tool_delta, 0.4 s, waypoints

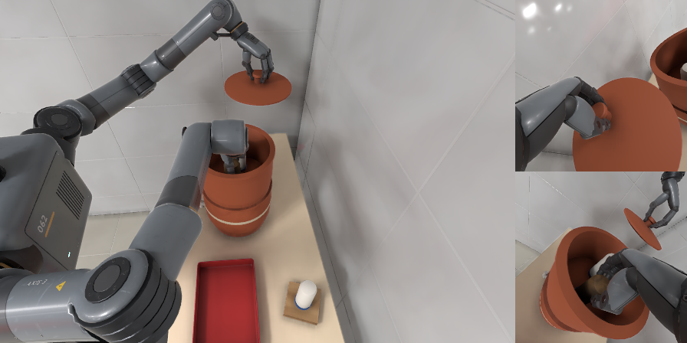R -65 579 557, 1 100 0, 1 0 100, 39, tips 16 21 123, 26 77 125, 6 76 125, -14 42 56. L 8 481 877, 9 100 -4, -91 10 40, 19, tips 17 -29 123, 25 -65 125, 6 -64 124, -14 -58 121. Camera 908, 1 74 68, 100 -2 0

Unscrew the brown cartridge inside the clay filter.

R501500496500499410485t505539485i498476494m500477492r500499501 L502500497500500500486t506463483i498525491m500517492r500500500
